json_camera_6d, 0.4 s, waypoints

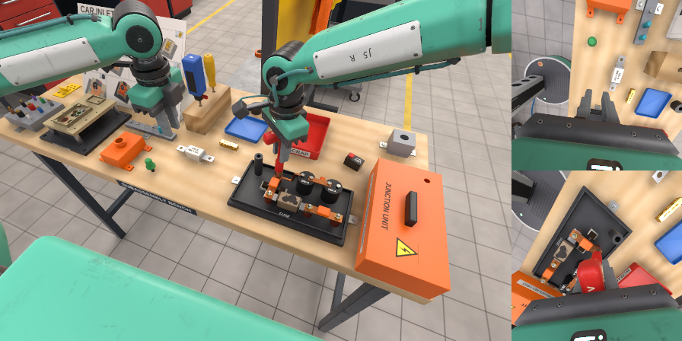R 59 -41 584, 1 64 77, -44 -69 58, 21. L -195 -100 571, 0 64 77, 38 -71 59, 18. Base. Camera 545, 0 -64 -77
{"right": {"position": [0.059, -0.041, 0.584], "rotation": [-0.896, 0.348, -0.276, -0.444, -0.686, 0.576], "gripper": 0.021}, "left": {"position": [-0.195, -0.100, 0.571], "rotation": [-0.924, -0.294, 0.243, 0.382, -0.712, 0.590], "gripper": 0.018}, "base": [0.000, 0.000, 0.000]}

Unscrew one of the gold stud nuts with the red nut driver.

{"right": {"position": [0.057, -0.041, 0.584], "rotation": [-0.128, 0.761, -0.636, -0.992, -0.096, 0.085], "gripper": 0.000}, "left": {"position": [-0.195, -0.100, 0.571], "rotation": [-0.924, -0.294, 0.243, 0.382, -0.711, 0.590], "gripper": 0.018}, "base": [0.000, 0.000, 0.000]}
